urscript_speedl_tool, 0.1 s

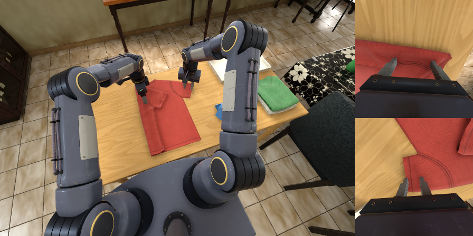R 62 701 583, 0 100 1, -98 0 22, 30. L -187 697 526, 0 100 0, -33 0 94, 91. Base. Camera 726, 0 88 48, 100 0 0

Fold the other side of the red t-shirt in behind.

speedl(in_tool([0.002, 0.005, 0.021, 0.00, 0.00, 0.00]), a=5) # right
rq_move(186) # right
speedl(in_tool([-0.003, 0.000, 0.023, 0.00, 0.00, 0.00]), a=5) # left
rq_move(44) # left
set_base([0.000, 0.000, 0.00])
